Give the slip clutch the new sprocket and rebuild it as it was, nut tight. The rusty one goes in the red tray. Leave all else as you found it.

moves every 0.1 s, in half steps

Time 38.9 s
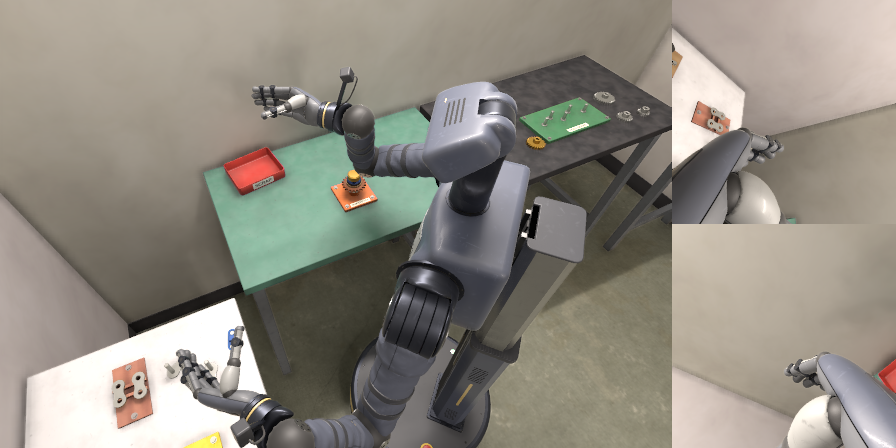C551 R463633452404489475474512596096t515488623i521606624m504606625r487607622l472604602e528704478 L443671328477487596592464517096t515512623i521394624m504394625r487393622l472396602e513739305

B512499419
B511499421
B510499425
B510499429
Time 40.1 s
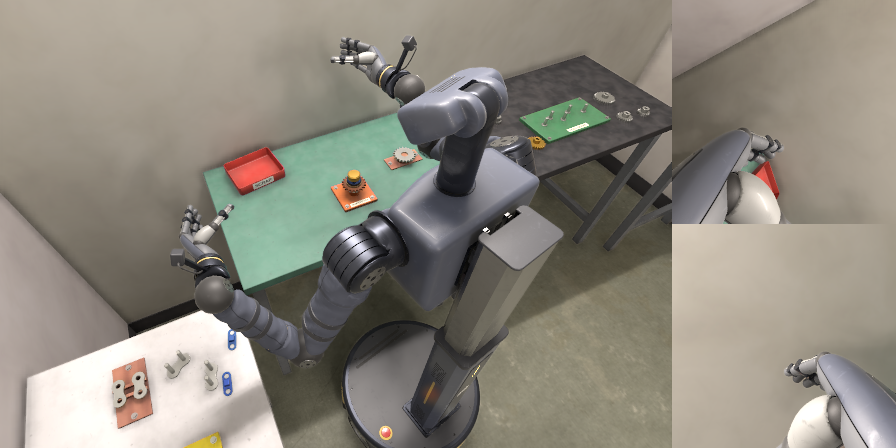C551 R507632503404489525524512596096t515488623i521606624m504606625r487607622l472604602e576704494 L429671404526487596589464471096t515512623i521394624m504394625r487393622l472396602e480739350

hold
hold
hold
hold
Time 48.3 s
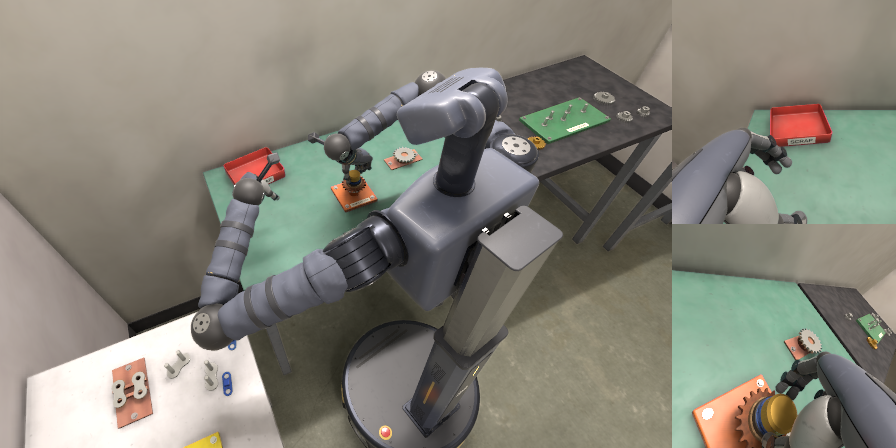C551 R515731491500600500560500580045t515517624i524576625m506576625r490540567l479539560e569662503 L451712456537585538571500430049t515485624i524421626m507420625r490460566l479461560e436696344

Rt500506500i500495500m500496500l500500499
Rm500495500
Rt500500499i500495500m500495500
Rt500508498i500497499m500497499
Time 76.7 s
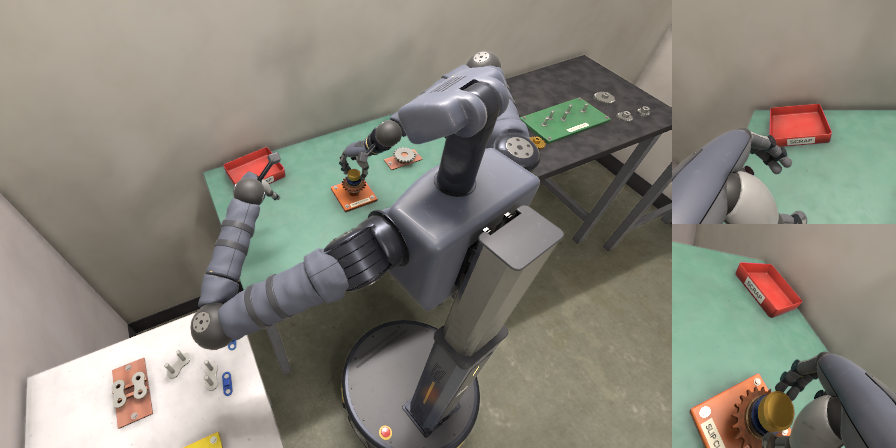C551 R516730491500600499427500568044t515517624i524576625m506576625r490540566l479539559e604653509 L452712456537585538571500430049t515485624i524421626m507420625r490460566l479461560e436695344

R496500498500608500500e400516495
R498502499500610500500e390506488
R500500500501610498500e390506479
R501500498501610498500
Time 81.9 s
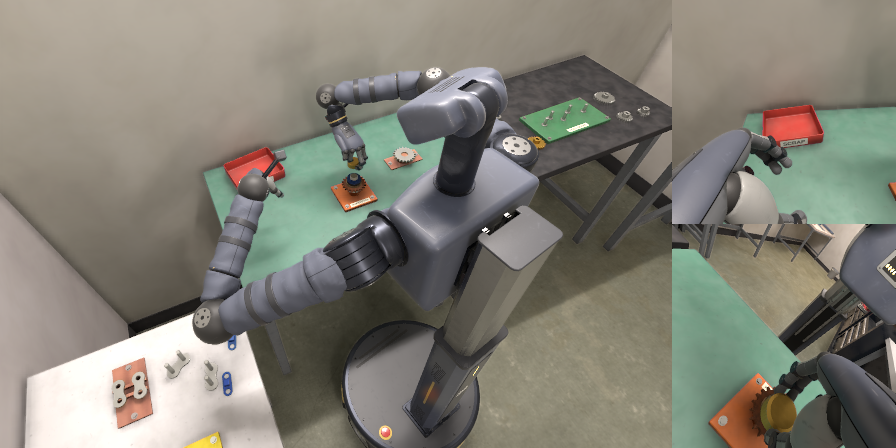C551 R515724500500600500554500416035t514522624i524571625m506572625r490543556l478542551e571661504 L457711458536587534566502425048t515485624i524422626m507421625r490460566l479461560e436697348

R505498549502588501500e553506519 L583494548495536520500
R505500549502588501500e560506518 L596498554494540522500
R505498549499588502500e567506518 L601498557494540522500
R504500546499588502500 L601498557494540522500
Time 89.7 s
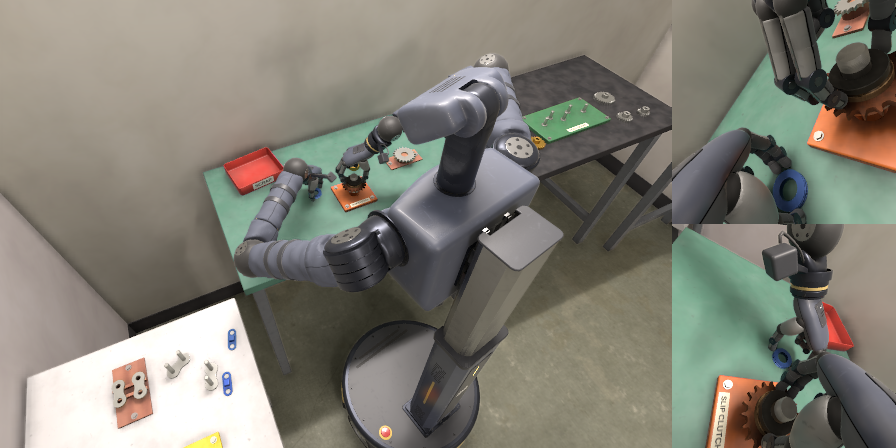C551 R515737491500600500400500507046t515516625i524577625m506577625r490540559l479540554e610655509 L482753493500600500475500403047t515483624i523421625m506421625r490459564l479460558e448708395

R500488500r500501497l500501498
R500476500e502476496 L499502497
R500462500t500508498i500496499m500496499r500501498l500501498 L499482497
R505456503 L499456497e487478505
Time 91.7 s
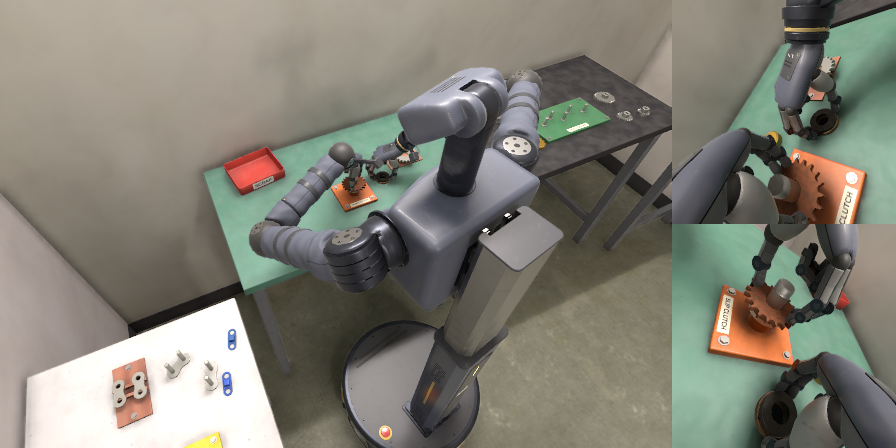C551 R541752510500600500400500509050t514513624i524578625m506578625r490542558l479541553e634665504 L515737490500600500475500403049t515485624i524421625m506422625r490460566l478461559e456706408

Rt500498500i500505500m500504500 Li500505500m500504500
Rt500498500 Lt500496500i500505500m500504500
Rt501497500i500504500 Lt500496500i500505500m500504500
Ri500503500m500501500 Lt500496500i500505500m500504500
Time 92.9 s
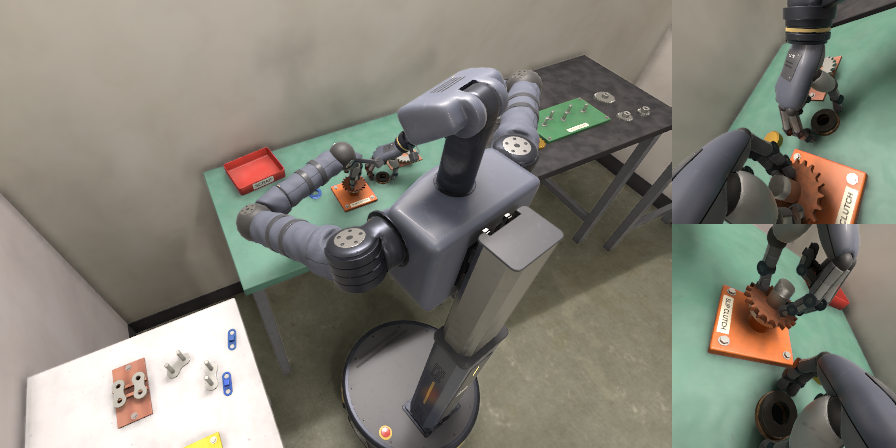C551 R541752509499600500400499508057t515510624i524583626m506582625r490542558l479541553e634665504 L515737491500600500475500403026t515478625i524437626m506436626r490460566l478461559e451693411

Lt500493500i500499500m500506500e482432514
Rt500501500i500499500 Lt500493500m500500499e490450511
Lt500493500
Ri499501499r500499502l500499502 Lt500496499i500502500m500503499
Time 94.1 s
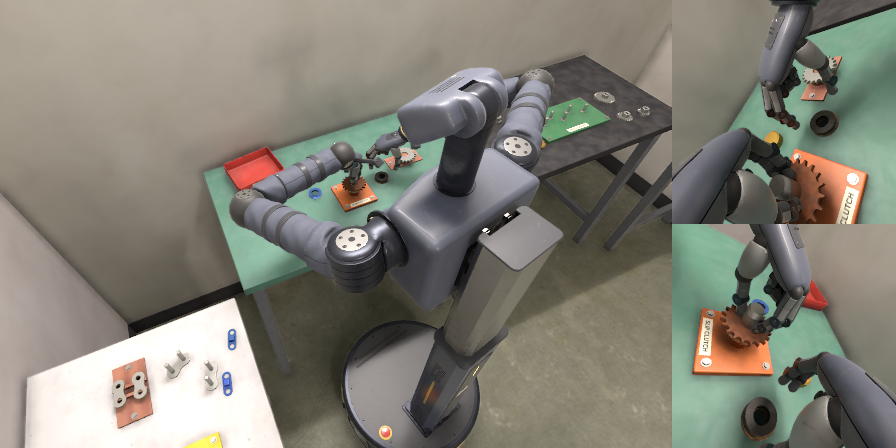C551 R542741510496600496402497518067t515507625i524589626m506589625r490540564l479539558e640662501 L515737491500600500475500403017t515471624i523439625m506439626r490460561l479460555e448683414

R531448533477554515500t500483499r500500502 Lt501487497l500500498
R540472544475560519500t500493499i500506499m500506500l500500501 L500498500t500494499i500502500m500504499r500499500l501500500
R549490551475560519500 L498486499t500501500i500499500m500499500r500500502l500500501
R555500552475560519500 L498480499t500502500i500498500m500498500l500500502
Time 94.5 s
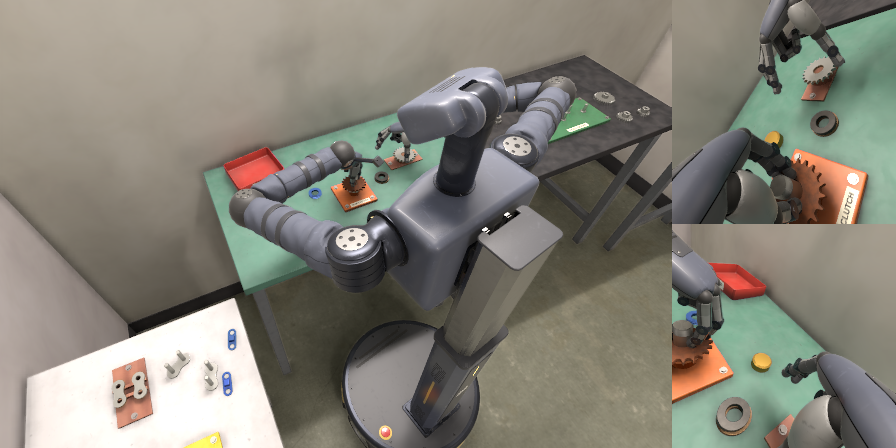C551 R551733520476596483423492563096t515491624i524603625m506603625r490540566l479539559e653664493 L515736491500600500475500403020t515472625i524438626m506437627r490460560l479460554e448683414

R557502552476560517500 L500478500501496498500t500503499i500497499m500498499
R552502548478560518500 L499484497503490495500t500504500i500496500m500496500
R547504545478558518500 L499494497504484493500t500508500i500490500m500489500r500500502l500500501
R536512536481546515500 L498500499504480493500t500516500i500483500m500482499r500500503l501501502
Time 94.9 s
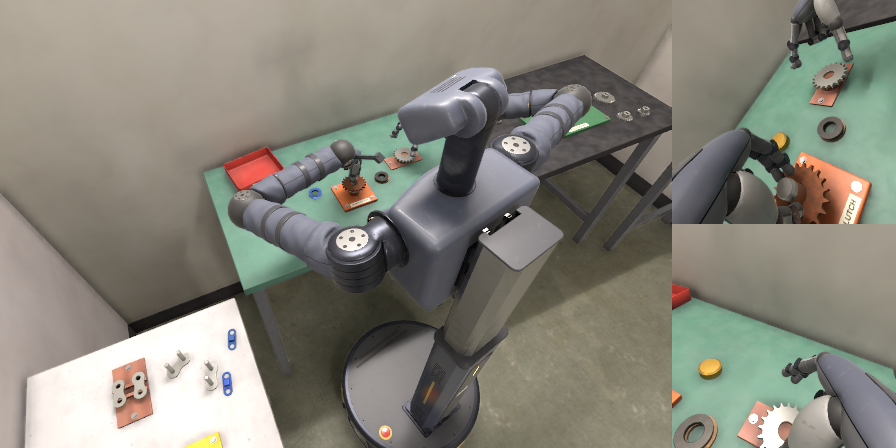C551 R560733529458589482453496588096t515491624i524603625m506603626r490540566l479539560e661666485 L515733490503600502482502402029t515477625i524433625m506432626r490460561l478460555e448683413

R524520523487532509500 L497502501504478491500t500522500i500477500m500477499r500499503l501501503
R513516513494518504500 L498502499504478491500t500526500i500474500m500475499r500500503
L498500499504478491500m500480500l500500502e500510496
L499500497503478490500i500489500r500500502l500500502
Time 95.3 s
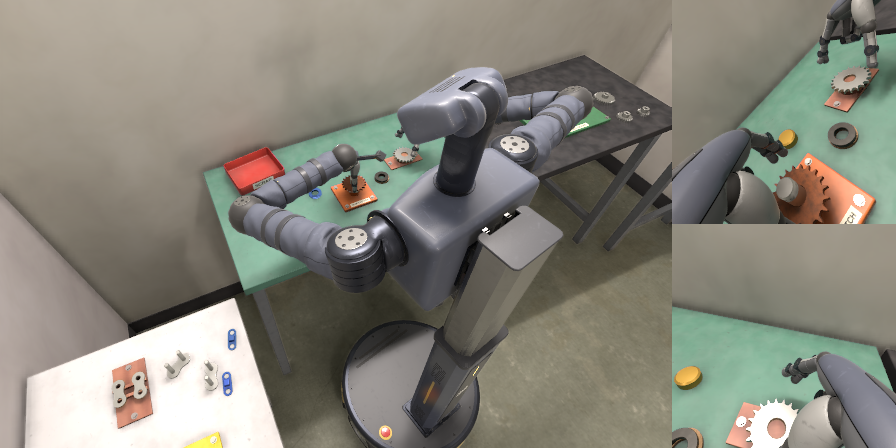C551 R563736533451586483468500595096t515491624i524603625m506603626r490540566l479539560e662666484 L515734491509599506499506400085t515504625i524404626m506404625r491460565l479461558e448686411

L499500497504478491500i500495500
L498500499504478491500
L498500499504478491500
L498500499503478490500
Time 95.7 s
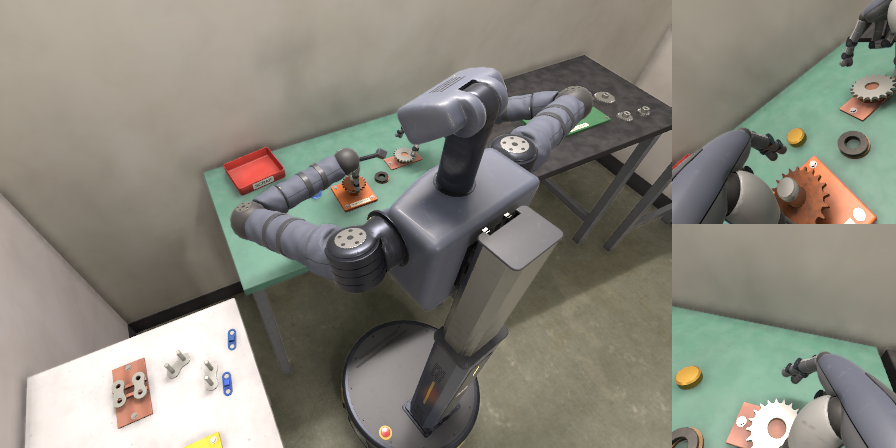C551 R563736533452586483468500595096t515491624i524603625m506603626r490540566l479539560e662666484 L515733491515598511518509402093t515507625i524399626m507399625r491460566l479461560e448690410

L501500498503478490500
L501500498504478491500
L499502497504478493500
L499500497504478493500
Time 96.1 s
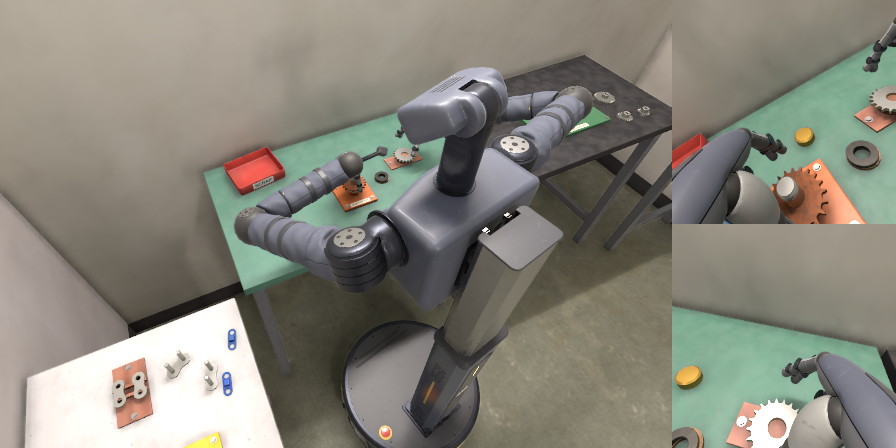C551 R563736533452586483467500595096t515491624i524603625m506603626r490540566l479539560e662666484 L515733491520597517535509407093t515507625i524399626m506399625r491460566l479461560e450694409

L501500498504478491500
L500500500504478491500
L498502499504478491500e506512501
L499502497504478491500
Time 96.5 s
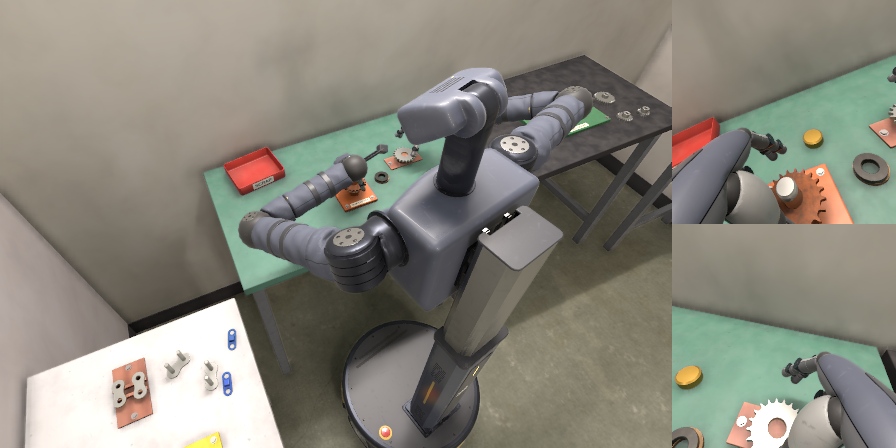C551 R563736533452586483467500595096t515491624i524603625m506603626r490540566l479539560e662666484 L515734491523594524550509414093t515507625i524399626m506399625r491460566l479461560e451698409

R500500500 L499500497504478491500
L501500498503478490500
L501500498503478490500
L498500499504478491500
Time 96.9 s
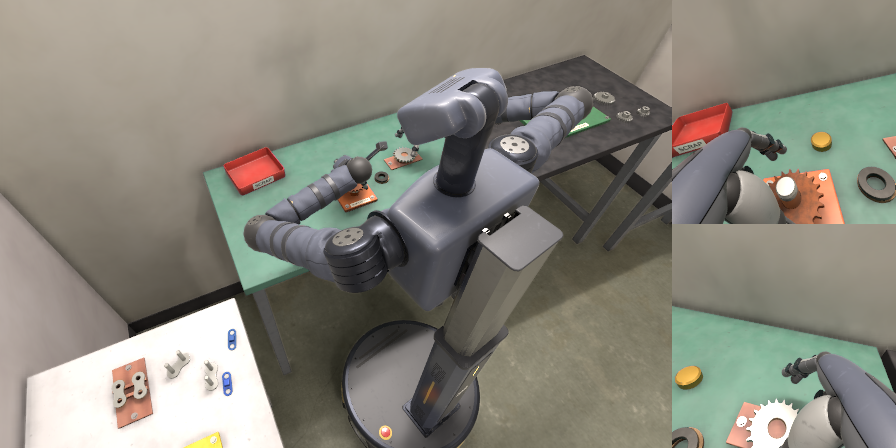C551 R563736533452586483467500595096t515491624i524603625m506603626r490540566l479539560e662666484 L515733491525592529563508423093t515507625i524399626m506399625r491460566l479461560e454702409

L499502497504478493500
L501502498504478493500
L501502498504478491500
L500500500504478491500e513512502
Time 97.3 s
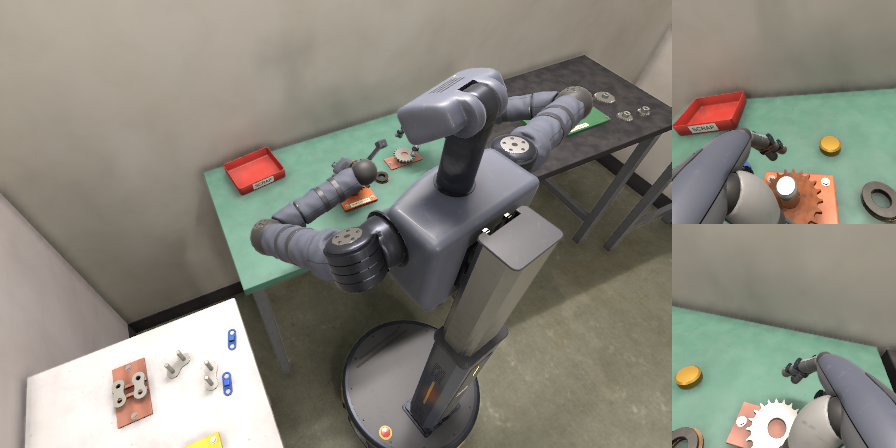C551 R563736533452586483467500595096t515491624i524603625m506603626r490540566l479539560e662666484 L515734490525589537577505436093t515507625i524399626m506399625r491460566l479461560e457706410

L501500498504478491500
L501502498504478491500
L499502497503480490500
L499502497502482492500
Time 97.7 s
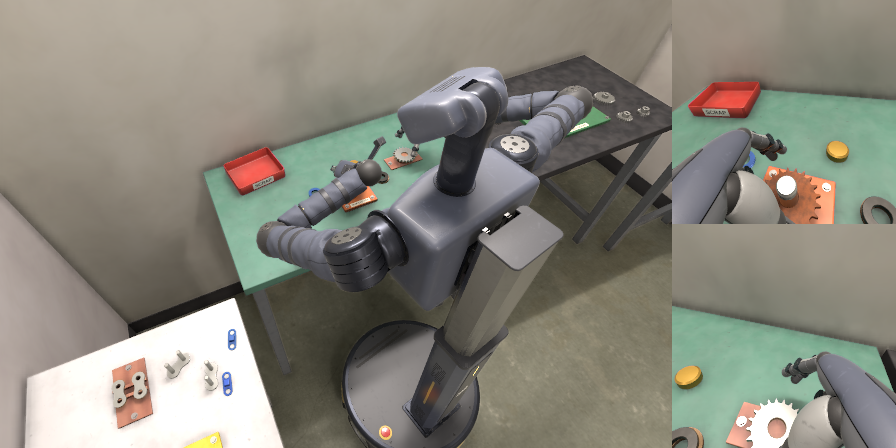C551 R563736533452586483467500595096t515491624i524603625m506603626r490540566l479539560e662666485 L515734490525586543586501449093t515507625i524399626m506399625r491460566l479461560e460709410

L500500500502486496500
hold
L500500500501498498500
hold
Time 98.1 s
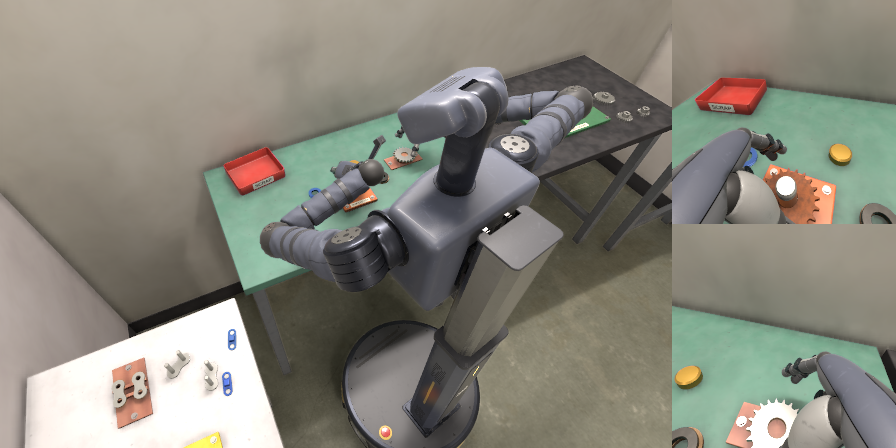C551 R563736533452586483467500595096t515491624i524603625m506603626r490540566l479539560e662666485 L515734491524586546588500453093t515507625i524399626m506399625r491460566l479461560e462711410

hold
hold
R501516498t500502501i500498501m500499500 L500518500
R501532498m500498500 L498536499e499508493
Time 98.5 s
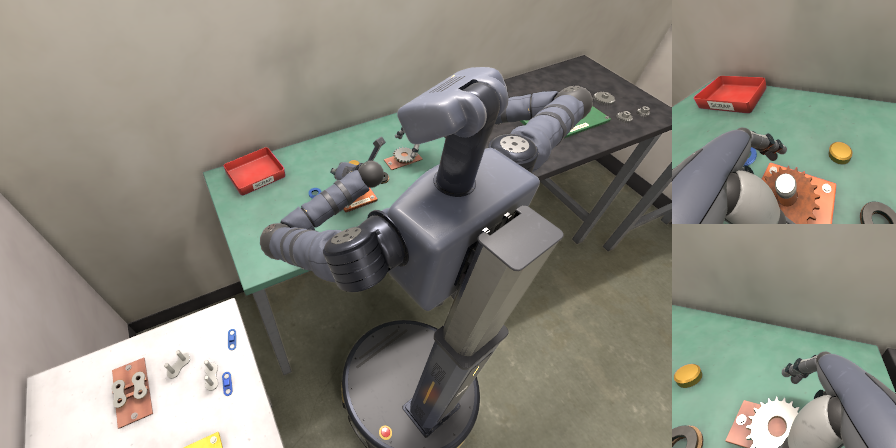C551 R563737533452586483467500595096t515491624i524603625m506603626r490540566l479539560e662666485 L515735490525586546588500453093t515507625i524399626m506399625r491460566l479461560e462711410

R498544499i500498500 L498540499
R500546500 L500532500t500497500i500504500m500504500
R500540500 L501518498m500505500
R501528498t500503500i500497500m500496500 L501506498500498500500t500497500i500504500
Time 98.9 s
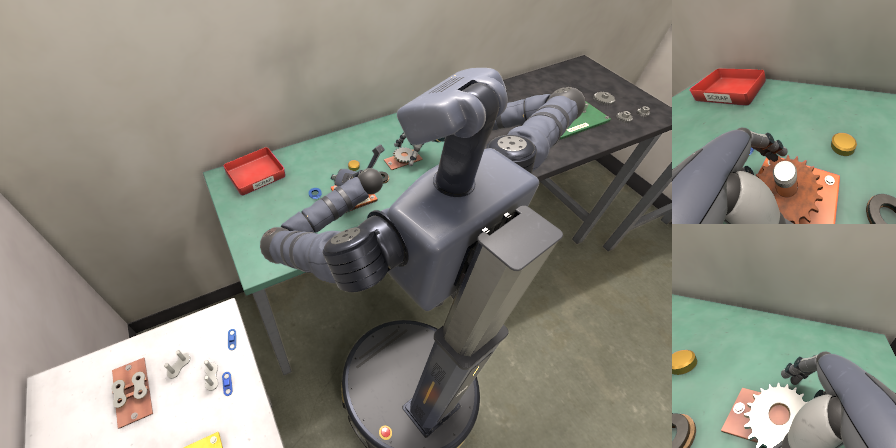C551 R563748533452586483467500595093t515493625i524601625m506601625r490540566l479539560e659669487 L515742490524586546588500453086t515504625i524403626m506403625r491460566l479461560e462713408

R500514500t500504500i500495500 Lt500497500i500504500m500505500
R498504499i500495500m500496500 Lt500497500i500504500m500505500
R498500499500498500500t500503500i500496500m500495500 Lt500497500i500504500m500505500
Rt500504500i500496500 Lt500497500i500504500m500505500
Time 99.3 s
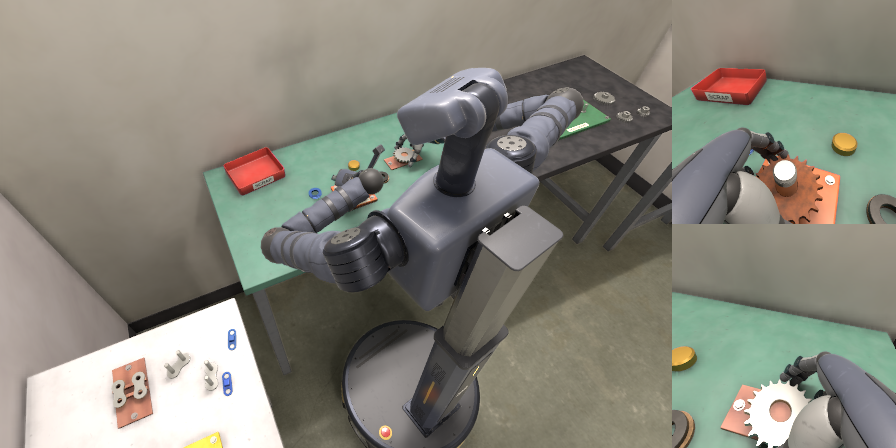C551 R563749532452586483467500594083t515497625i524595625m506596625r490540566l479539560e658669488 L515742490524586546589500454078t515501625i524407626m506408625r491460566l479461560e463714408

Ri500495500m500495500 Lt500497500i500500499m500505500
Rt500503500i500496500m500495500 Lt500497500i500498500m500505500
Rt500499500i500496500m500495500 Lt500502500m500505500
Ri500501500m500495500 Lm500505500
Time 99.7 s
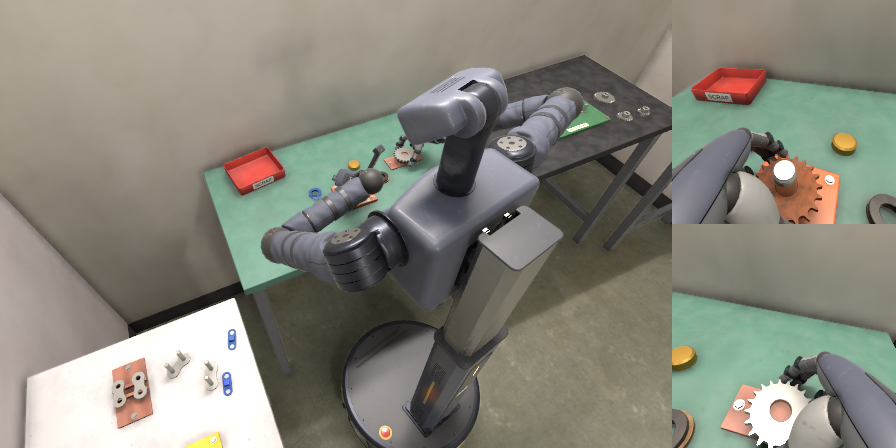C551 R563749532452586483467500594076t515499625i524590625m506589625r490540566l479539560e658669488 L515742490524586546589500454075t515500625i524406626m506414625r491460566l479461560e463714408

Ri500501500m500495500 Lt500498500i500503500m500501500
Rt500499500m500495500 Lt500491500i500506500m500503499r500500498l500500498
Rm500495500 Lt500485500i500508500m500505499r500500497
Rm500499500 Li500507500m500506499l501500497
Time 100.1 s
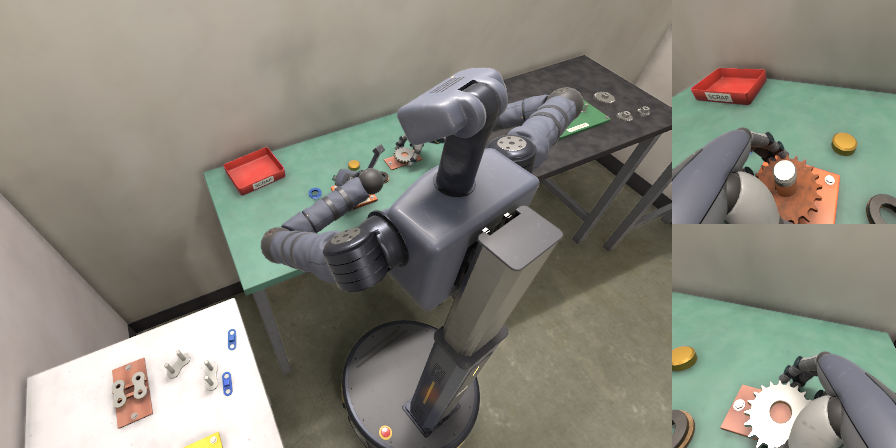C551 R563749532452586483467500594076t515498625i524592625m506584626r490540566l479539560e658669488 L515742490524586546589500454070t515497625i524409625m506415625r491460564l479461558e463714408

Rt500505500i500497500m500498499r500500499 Lt501486500i499508500m500508499r500500497l501499497
Rt500512501i500495500m500496499r500500497l501500498 Li499509500r499500497
Rt500515501i499493500m500494499 Ll500500498
R501498498t500512501m500494499r500500497l501501497 Lr500500497l500500498
Rt500513500i500492500m500491499r500500497l501500497
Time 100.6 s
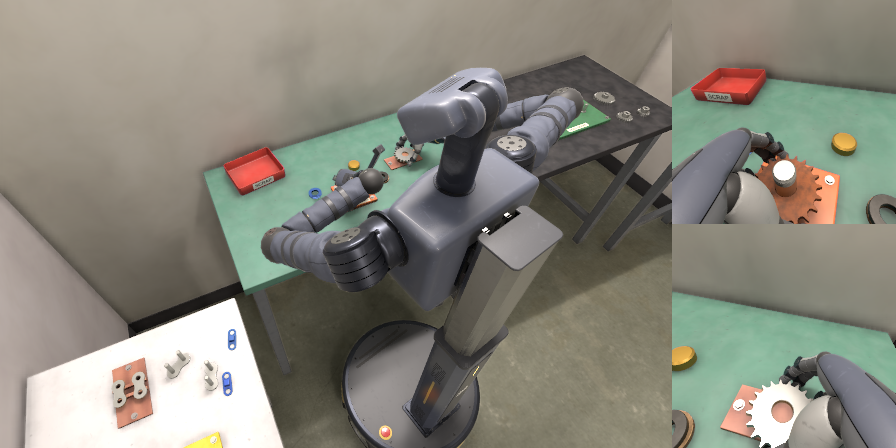C551 R563749532452586483467500594070t515502625i523589625m506584625r490540564l479539558e658669488 L515742490524586546589500454069t515497624i523410625m507416625r490460561l479460555e463714408

Rr500500497 Lt500486500r500499497l500499498
Rt501512500r500500497l500500498
Rm499493499r500500497l500500498
R501494498 L498488499r500499498l500499498
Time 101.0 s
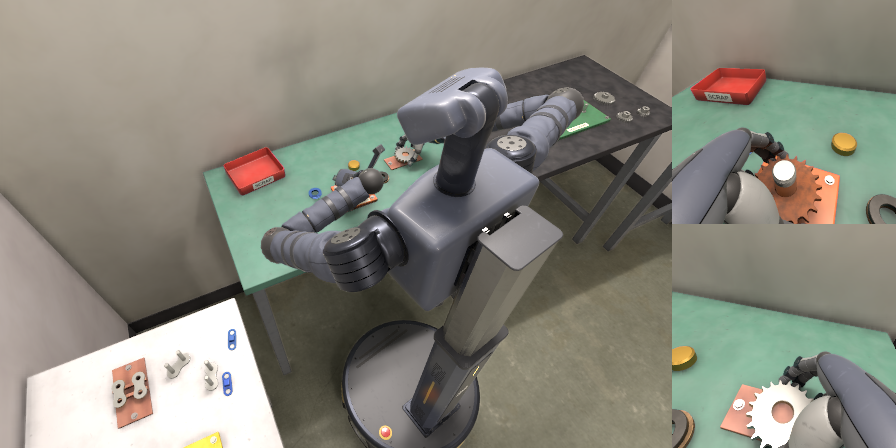C551 R563749532452586483467500594069t515502624i523588625m507582625r490540560l479539554e659669488 L515742490524586546589500454068t515497624i523410625m507416625r490459558l478459553e463714408

R501486498r500501497l500501498 L498470499
R498460499 L499450497
R496424498500502500500 L499436497r499499499e495472520
R483402485r499501499l500501499 L479440505497498501500
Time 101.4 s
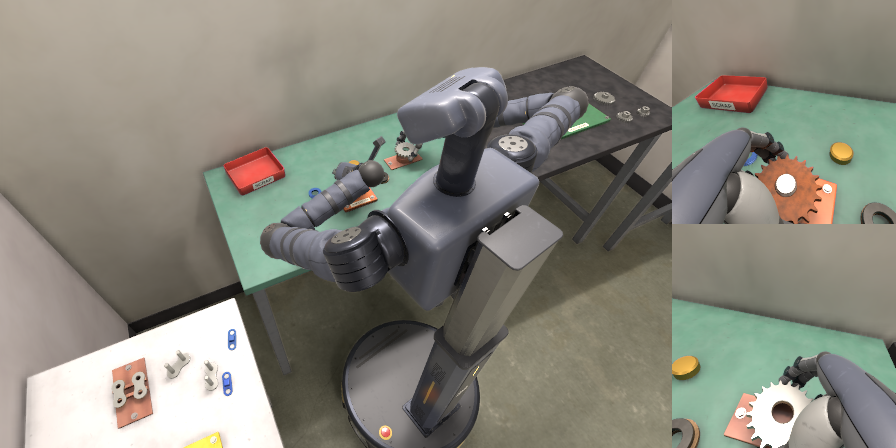C551 R563743532452586483467500594069t515502624i523588625m506582625r491541557l479540552e661667485 L515735490524586546589500454068t515497624i523410625m507417625r490458556l478459551e462710411

R460404463 L443460516495494502500
R439432443 L413482528492492503500
R418466431500502500500r500502499l500501499e462492537 L396494534492490503500e464472487
R409490426e442494554 L391498535492490503500e466470488
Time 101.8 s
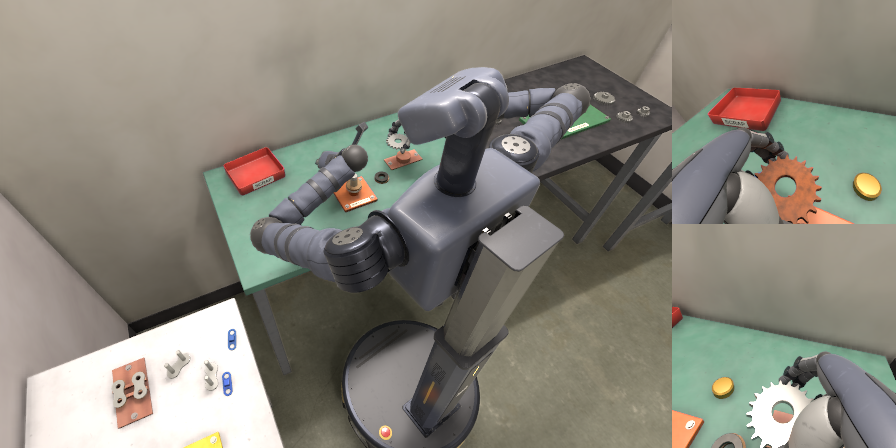C551 R554726523452586483468500595069t515502624i523588625m506582625r490541557l478541552e659665488 L502728495521588543591499458068t515497624i523410625m507417625r490458556l478459551e456704410

R408496424e427500558 L391498535491490505500e472472489
R410498420e414506560 L393498536491490505500e478474494
R410498420499502502500e401510560 L396498535491490505500e483474498
R411500423e390514555 L394498535492490503500e487474503
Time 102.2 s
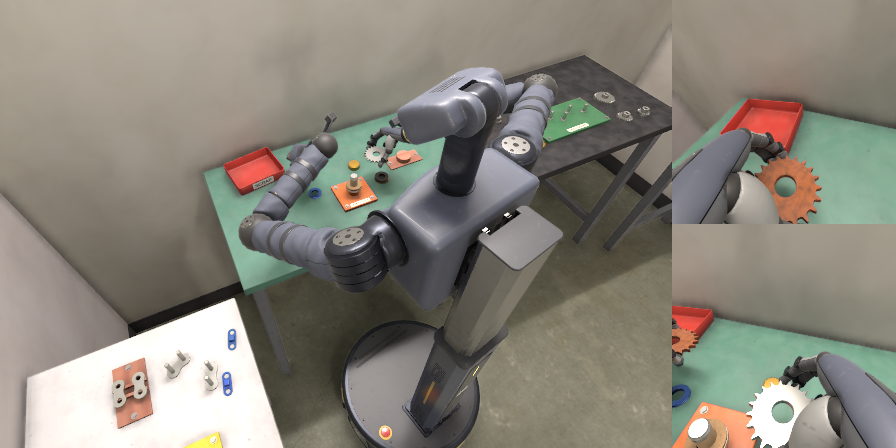C551 R531725505451586484469500595069t515502624i523588625m506582625r490543556l478542551e640666501 L475728503515592537594499466068t515497624i523410625m507417625r489458556l478459551e451699408

R415500424e383516547 L391496535492488503500i501507500r500499500e490472506
R428504438500502500500e396516534 L392498534491488505500e496472513
R452510456 L396496535491490505500e501470521
R476510477 L397496536491490505500
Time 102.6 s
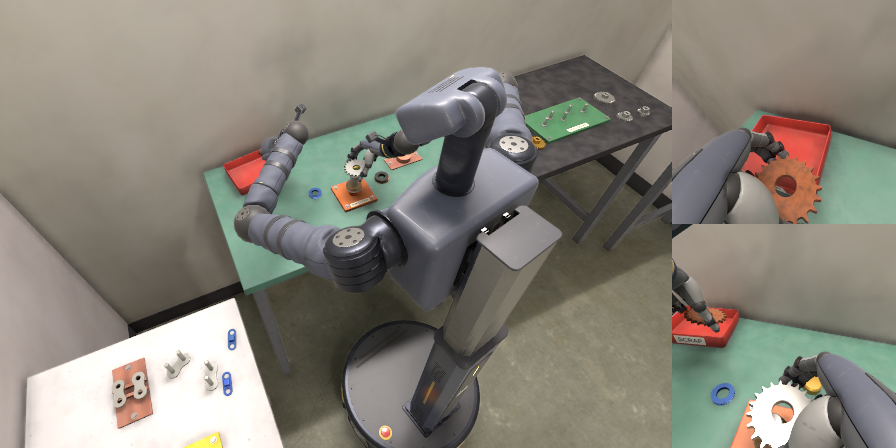C551 R516726491451586485471500596069t515502624i523588625m506582625r490543556l478542551e619669508 L451728511510594531596498473068t515497624i524410625m507417625r490457556l478458551e450692411

R493504492 L397496536491490505500
R501500498 L405510534491490505500
L419530529493490505500
L444546519494492504500
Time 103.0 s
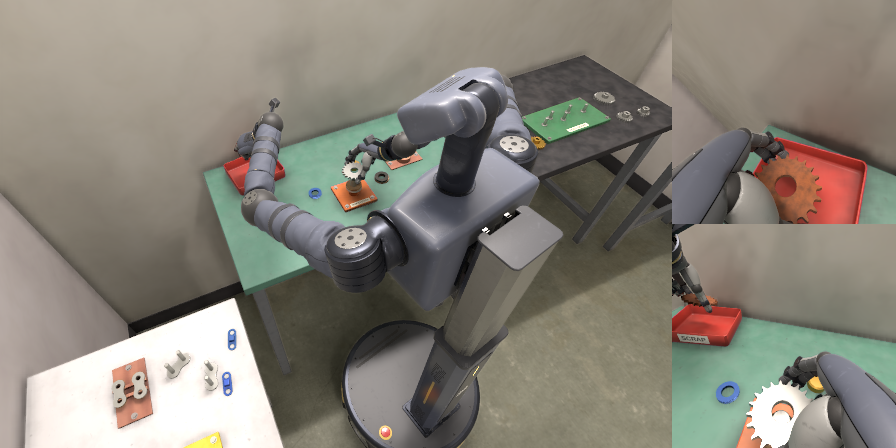C551 R515727490451586485471500596069t515502624i523588625m506582625r490543556l478542551e617670508 L432730517506596526598499480068t515497624i524410625m507417625r490457556l478458551e455687419

L476544508496494503500
L497532501
L504514500
hold
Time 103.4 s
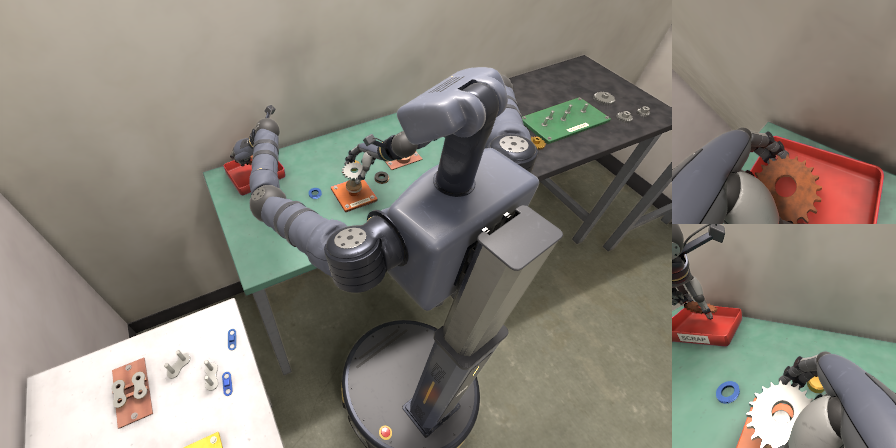C551 R515727490451586485470500596069t515502624i523588625m506582625r490543556l478542551e617670508 L427738519504597524599500483068t515497624i524410625m507417625r490457556l478459551e459688422

hold
Lt502486501i499507501m499506500
hold
hold
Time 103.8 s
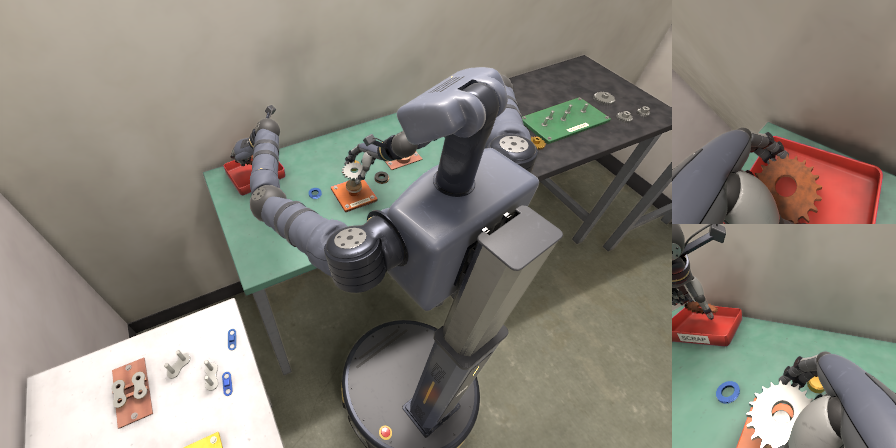C551 R515727490451586485470500596069t515502624i523588625m506582625r490543556l478542551e617670508 L427738519504597524599500483069t516497625i523410625m506416625r490457556l478458551e459689422

hold
hold
R500510500497500501500 L503516499
R499520502 L503536499
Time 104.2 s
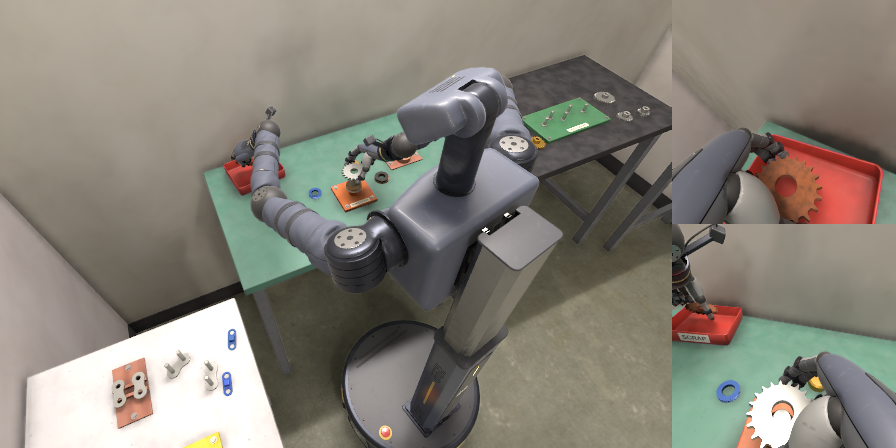C551 R515729490450585484470501596069t515502624i523588625m506582625r490543556l478542551e617671508 L427741519504597524599500483069t516497625i523410625m506416625r490457556l478458551e459689422

R501522503499500502500 L501546498
R499518502499500502500 L500544500t500486500i500508500
R500518500 L502536501
R500518500 L503526499t500490500i500506500m500505499
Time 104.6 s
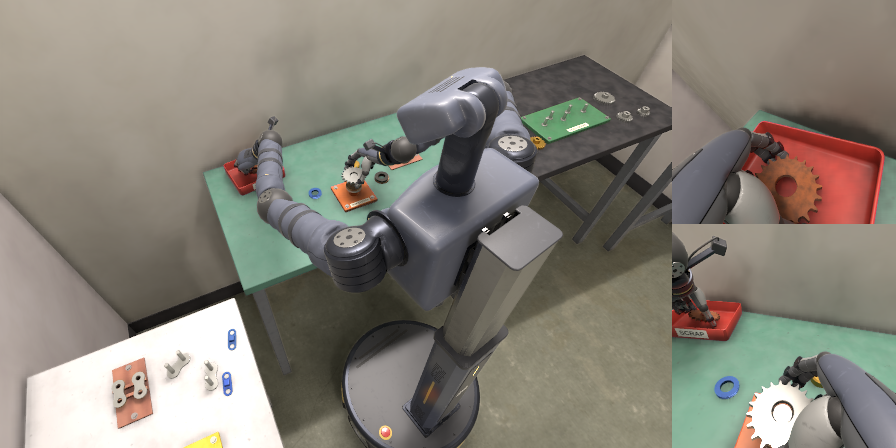C551 R515733491450585483470501596069t515502624i523588625m506582625r490543556l478542551e618674508 L427750519504597524599500483069t516497625i523410625m506416625r490457556l478459551e462693423

R501526498 L499512497t500497500i500502500m500502500
R501532498e492514498 Lt500501500i500499500m500499500
R500534500 Lt500501500i500497500m500497500
R500530500t500510501i500495501m500496500 Lt500502500i500496500m500496500
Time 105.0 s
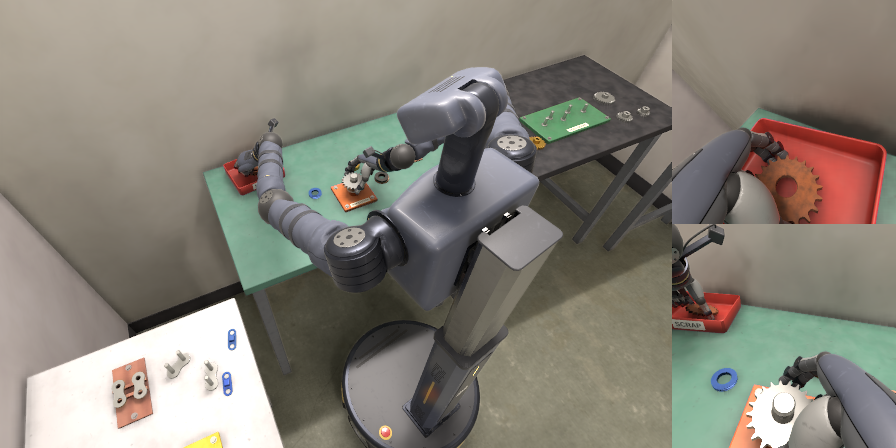C551 R515740491450585483470501596069t515502624i523588625m506582625r490543556l478542551e617677508 L427751519504597524599500483073t515500624i523408625m506414625r490457556l478458551e463693423

R501518498t500503500i500498500m500498500 Lt500503500i500495500m500496500
R500504500t500499500i500501500m500501500 Lt500509500i500493500m500484500r500502503l500501504
Rt500498500i500502500m500502500 Lt500506500i500495500r501503504l500501503
Rt500497500i500504500m500503500 Lt500502500m500486499r500501505l501502506
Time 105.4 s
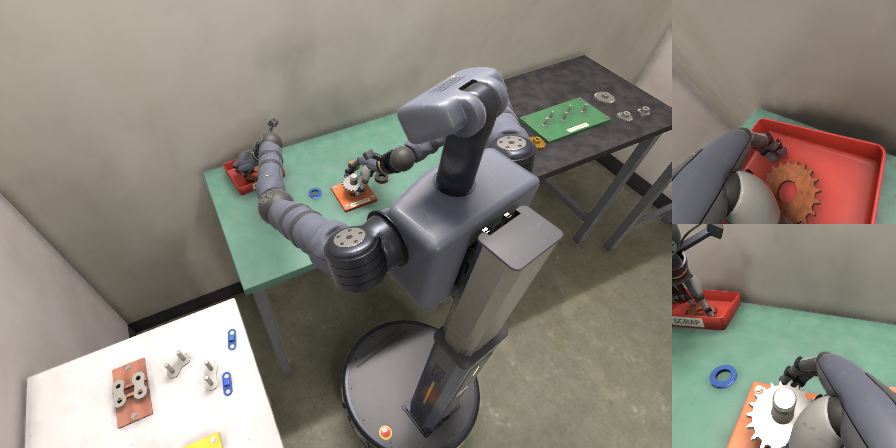C551 R514742491450585483470501596074t514499624i523590625m506585625r490543556l478542551e616678507 L427750519504597524599500483092t515507624i523401625m506400626r490459559l478460554e463693423

Rt501497500i500504500m500504500 Lm500497499r500501503l501500503
Rt501490499i500511500m500517500r500498504l500498504 Lm500502500l500500503
Rt500492500i500508501m500517500r500499504l500499503 Lr500500502l500500502
Rt500496500i500507500r500498507l501498506 Lr500500502
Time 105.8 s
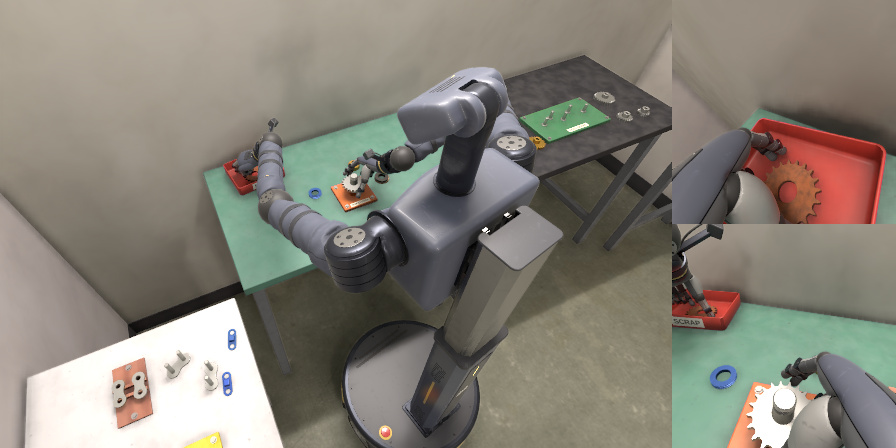C551 R514741491450585483470501596096t515490623i524601626m506601626r490541559l478540554e616678507 L427750519504597524599500483090t515505625i523401625m506400625r490460562l478460558e463693423

Lr500500502
R503496499m500501500r500500504l500500503 L500498500r500500502l501500501
R503480499r500500502l500500502 L500486500r500500502
R500460500r500500502l500500502 L500468500r500500502e486484497
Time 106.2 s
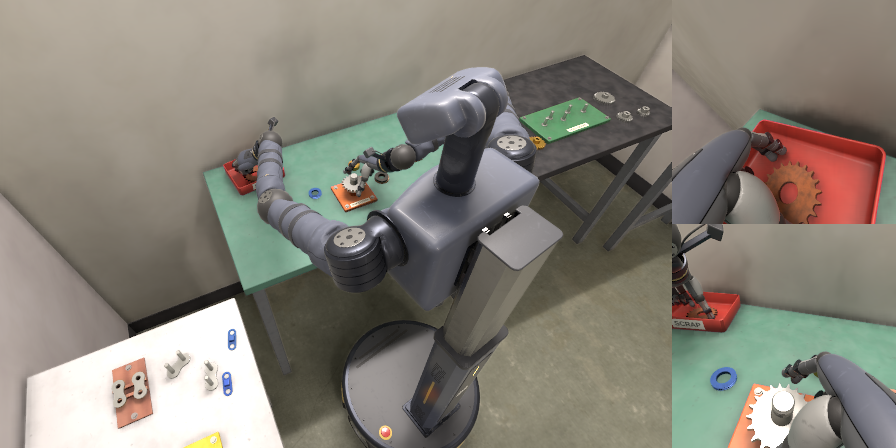C551 R515740491450585483471501596096t515491624i523602625m506603625r490541564l478540558e617678507 L427749519504597524599500483090t515505625i523401625m506400625r490460564l479460559e463693423

R498442499 L500452500l500501501
R502434501503496499500t500505501i500498500m500496500r500500502e512458504 L501442498500502500500t500497500i500505500m500504500
R513444509507482495500t500513501i500490500m500488500e530448499 L505424498499514502500t500489500i500513500m500512500
R526460520514464489500t500512500i500490500 L510412494498528504500m500512500
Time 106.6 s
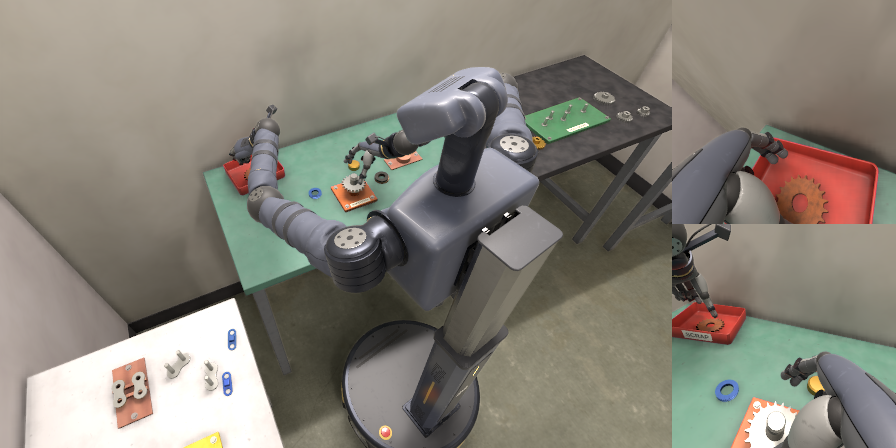C551 R517727492454587482462499592081t515499625i523595626m506595625r490541566l478539559e620669508 L428734519505597523597501476075t515499625i523409625m506407625r490460566l478461560e457688421

R540480528518454486500t500509500i500490500m500488500 L529426486495542506500t500490500i500512500m500512500
R548490535519450485500t500508500i500490500m500495500 L552448476494552508500t500490500i500505500m500510500
R551496536520448483500t500504500i500497500m500495500 L570474467494558508500t500497500i500505500m500505500e454502444
R550498538521446484500t500503500i500498500m500496500 L579492461495560506500t500498500i500504500m500504500e459504444
